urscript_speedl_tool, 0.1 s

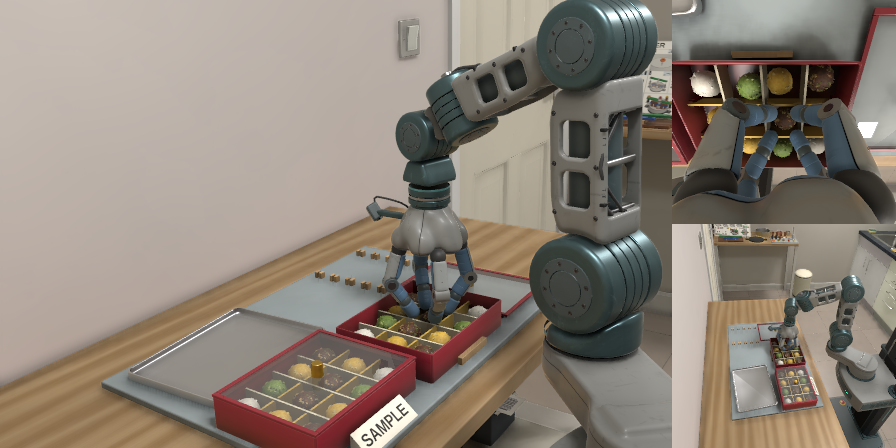R 119 463 1028, 0 100 0, 99 0 14, 32, tips 0 -25 157, 25 0 158, 0 25 157, -26 0 156. Base. Camera 520, -1 30 95, 100 5 0

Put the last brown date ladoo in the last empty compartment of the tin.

speedl(in_tool([-0.015, -0.016, -0.059, 0.00, 0.00, 0.00]), a=5)
rq_move(218)
set_thumb([0.000, -0.065, -0.010])
set_index([0.065, 0.000, -0.010])
set_middle([0.000, 0.055, -0.010])
set_ring([-0.059, 0.000, -0.014])
set_base([0.000, 0.000, 0.00])
